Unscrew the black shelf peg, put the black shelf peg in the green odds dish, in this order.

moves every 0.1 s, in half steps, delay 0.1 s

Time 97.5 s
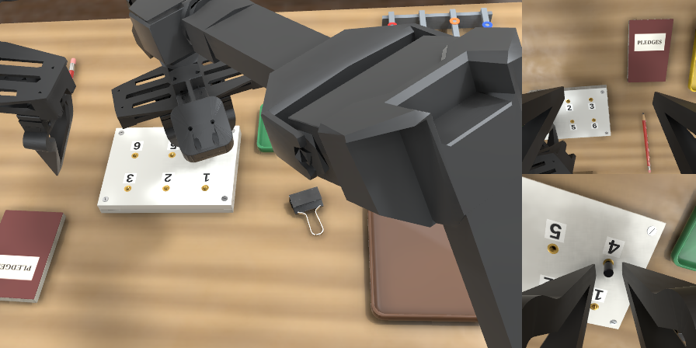C555 R464640358494600494598507521020 L430608334498600500402498519066

R491482505493646499500
R492480507493648499500
R492480507493648499500
R493480508495648498500
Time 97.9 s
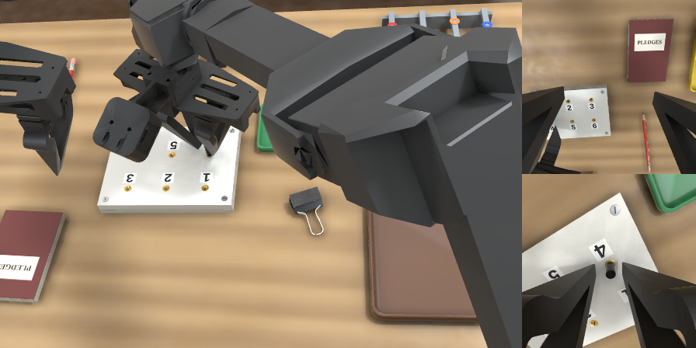C555 R463641358492600495581503441020 L430608334498600500402498519066

R495480507495650498500
R496478509493648499500
R496478509493648499500
R496476509495648498500
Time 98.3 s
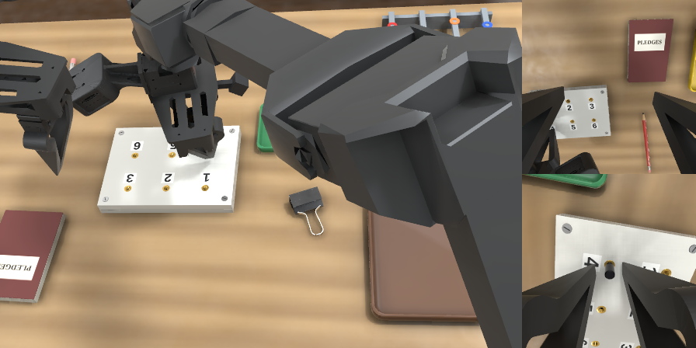C555 R463641359491600496494496400020 L430608334498600500402498519066

R498476508495650498500
R498476508495648498500
R498476508495648498500
R497476506495648498500
